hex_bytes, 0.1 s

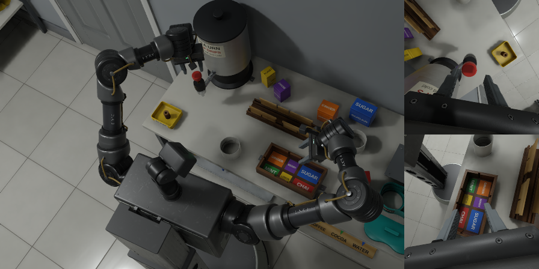R 79 1622 731, -53 85 5, 9 0 100, 50. L -297 1507 1061, 0 100 0, -100 0 -7, 51. Base. Camera 2540, -15 88 45, 99 17 0

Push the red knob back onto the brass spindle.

8008008008008008008AA8A687C77780080080044C800800800
